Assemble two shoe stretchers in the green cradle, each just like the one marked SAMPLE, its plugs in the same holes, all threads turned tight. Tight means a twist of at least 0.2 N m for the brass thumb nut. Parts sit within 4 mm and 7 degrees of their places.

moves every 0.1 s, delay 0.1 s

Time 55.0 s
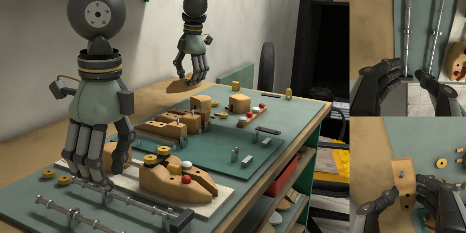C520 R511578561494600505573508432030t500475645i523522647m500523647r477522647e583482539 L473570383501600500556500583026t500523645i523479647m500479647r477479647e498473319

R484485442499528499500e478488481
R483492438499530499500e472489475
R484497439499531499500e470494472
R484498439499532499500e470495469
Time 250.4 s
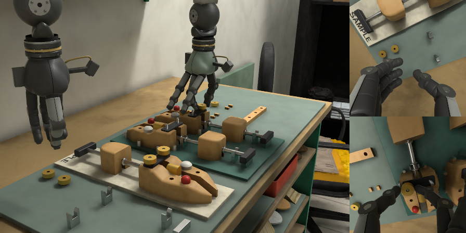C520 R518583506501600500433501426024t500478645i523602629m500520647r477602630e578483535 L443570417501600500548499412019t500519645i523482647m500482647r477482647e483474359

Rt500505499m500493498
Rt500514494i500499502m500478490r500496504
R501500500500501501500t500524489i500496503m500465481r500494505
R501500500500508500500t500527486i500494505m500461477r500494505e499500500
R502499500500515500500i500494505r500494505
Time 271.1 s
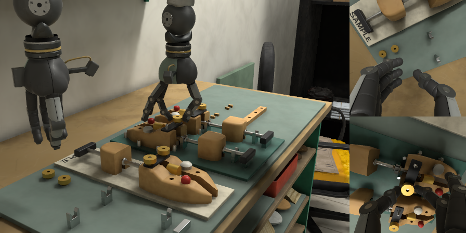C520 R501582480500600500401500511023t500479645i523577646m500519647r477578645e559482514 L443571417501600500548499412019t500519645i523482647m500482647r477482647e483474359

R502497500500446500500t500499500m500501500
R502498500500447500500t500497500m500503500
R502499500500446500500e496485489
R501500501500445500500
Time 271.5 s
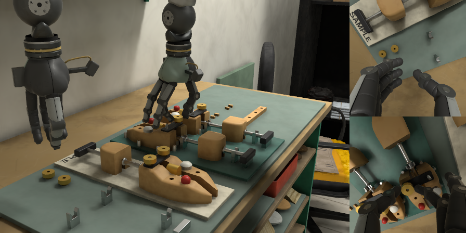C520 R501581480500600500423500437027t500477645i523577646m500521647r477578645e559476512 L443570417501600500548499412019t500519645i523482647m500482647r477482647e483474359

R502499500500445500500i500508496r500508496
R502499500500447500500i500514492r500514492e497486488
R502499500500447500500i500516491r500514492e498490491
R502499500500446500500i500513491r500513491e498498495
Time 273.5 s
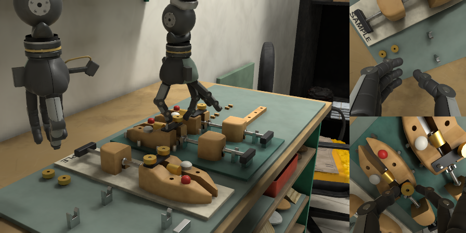C520 R501582480500600501591499542028t500476645i523602629m500522647r477602629e558467506 L443570417501600500548499412019t500519645i523482647m500482647r477482647e483474359

R502499501500505500500t500506500m500494500
R502499501500508500500t500501499m500497499
R502499500500516500500t500505498i500498502m500491497r500498502
R502499500500526500500t500509496i500494505m500486494r500495504
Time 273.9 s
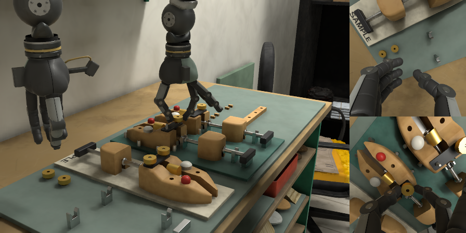C520 R501582480501600501595499532022t500479645i523602629m500519647r477602629e558468507 L443570417501600500548499412019t500519645i523482647m500482647r477482647e483474359

R501499500500539501500t500512496m500483493r500494505
R501499501500550501500i500494505r500494505
R502499501500556500500i500494505r500494505
R501499500500556500500i500494505r500493505e500516505
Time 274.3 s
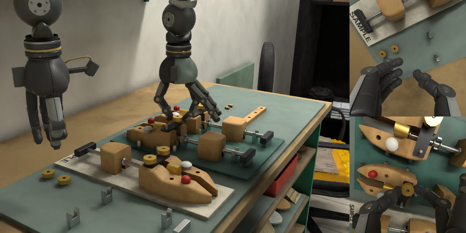C520 R501582480500600500595500470020t500480645i523596634m500518646r477597634e558473510 L443570417501600500548499412019t500519645i523482647m500482647r477482647e483474359

R501499500500556500500i500493505r500493505
R501499500500556500500r500493504
R502500500500556500500r500493504
R502499500500556500500i500498501r500493504e499505499
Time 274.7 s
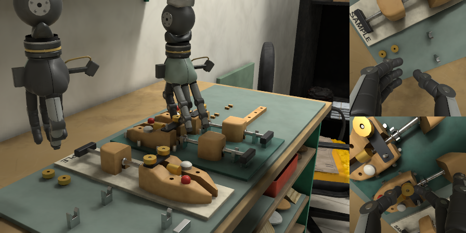C520 R501582480501600500541500409020t500480645i523589640m500518646r477589640e559480513 L443570416501600500548499412019t500519645i523482647m500482647r477482647e483474359

R502499501500557500500i500497502r500493504e499500498
R501499500500556500500i500497502r500493504e499501499
R501499500500557500500e498502497
R501499500500557500500e499500499
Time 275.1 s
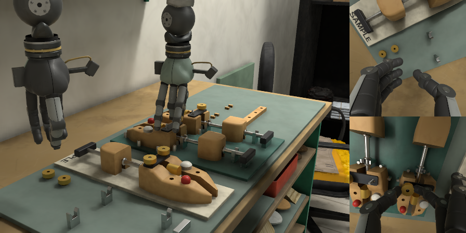C520 R501582480501600500459500409020t500480645i523587641m500518646r477581644e559482514 L443570417501600500548499412019t500519645i523482647m500482647r477482647e483475359

R502499501500557500500e499499498
R502499501500556500500e499502498
R502499500501557500500e498502497
R501499500500555500500
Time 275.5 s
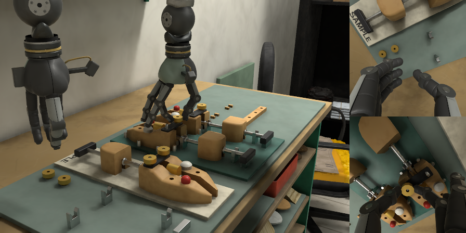C520 R501583480501600500404501471020t500480645i523586642m500518646r477579645e559482514 L443571417501600500548499412019t500519645i523482647m500482647r477482647e483475359

R501499500500549501500e500508501
R503500501500539500500
R502498501500522500500
R502499500500508500500
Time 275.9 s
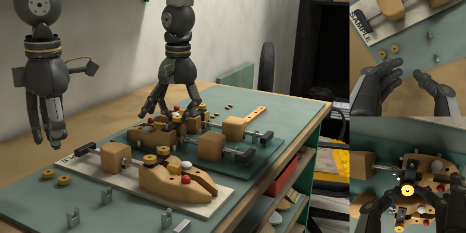C520 R501582480501600500407500535020t500480645i523586642m500518646r477579645e560484514 L443571417501600500548499412019t500519645i523482647m500482647r477482647e483475359

hold
hold
hold
R502499500500497500500t500509497i500501499m500487495r500499500
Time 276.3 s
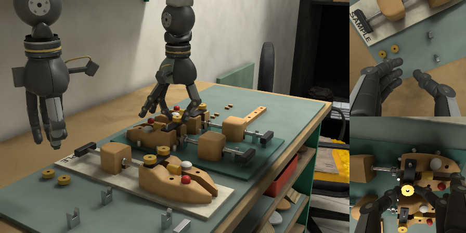C520 R501582480500600500408500538020t500480645i523586642m500518646r477579645e560485515 L443570417501600500548499412019t500519645i523482647m500482647r477482647e483474359

R502499501500491500500t500503499i500501500m500495499
R502498501500473500500t500499500m500501500r500501500
R502497500500456500500r500501500
R501497500500448500500t500499500i500499501e497484493
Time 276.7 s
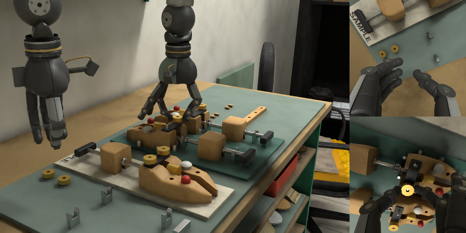C520 R501582480501600500401501511023t500479645i523587641m500519647r477579645e559484514 L443570417501600500548499412019t500519645i523482647m500482647r477482647e483474359

R501497500500446500500t500499500m500500499
R501498500500446500500t500498500m500502500
R502499500500446500500t500497500m500503500
R502499501500447500500t500497499e498485492
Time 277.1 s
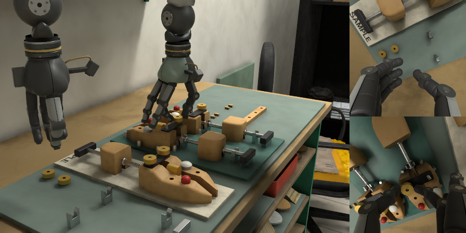C520 R501582480501600501423501436026t500477645i523586642m500520646r477579645e559477512 L443570416501600500548499412019t500519645i523482647m500482647r477482647e483475359

R501499501500447500500i500502499m500502500r500503499
R502499500500446500500t500499500i500505497r500512493
R502499500500445500500i500511492r500513492e497486489
R502499501500447500500i500509493r500511493
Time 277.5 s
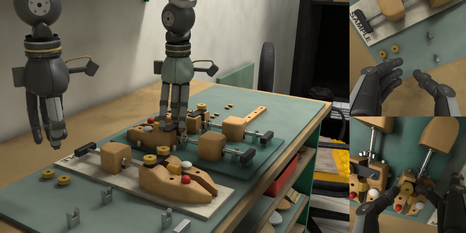C520 R501582480500600501493501400030t500475645i523588641m500523647r477585642e558471509 L443570417501600500548499412019t500519645i523482647m500482647r477482647e483475359

R502499500500447500500t500501500r500513490e498495494
R502499500500446500500i500508493r500511492e499502499
R501499501500446500500i500508494r500509493e499504500
R502499501500446500500e499502499
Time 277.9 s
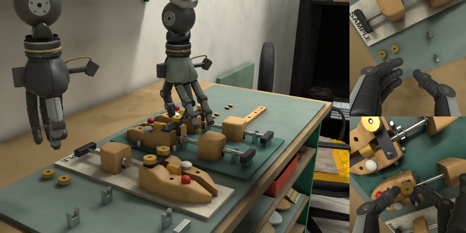C520 R501582480500600501567500426030t500475645i523597633m500523647r477599632e558467506 L443571416501600500548499412019t500519645i523482647m500482647r477482647e483474359

R502499500500447500500e499500498
R502500500500446500500i500501499e498503498
R502501500500447500500e498503498
R501501500500454500500e498505499
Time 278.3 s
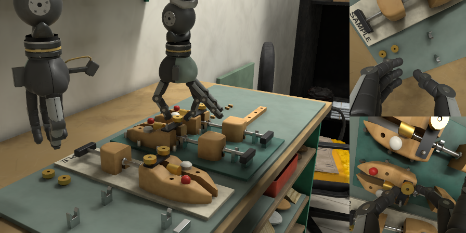C520 R501582480500600501600500498030t500475645i523602630m500523647r477603629e558467506 L443570417501600500548499412019t500519645i523482647m500482647r477482647e483474359

R501500500500463500500
R502500501500478500500
hold
hold
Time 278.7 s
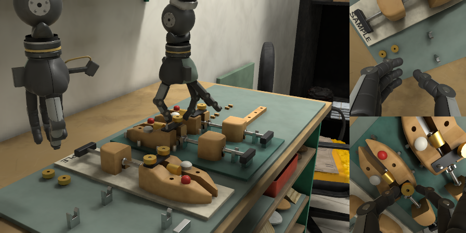C520 R501582480500600501591499542030t500475645i523602629m500523647r477602629e557467506 L443570417501600500548499412019t500519645i523482647m500482647r477482647e483474359

hold
R502500500500502500500t500502500m500498500
R502500501500503500500t500505500m500495500
R501499501500505500500
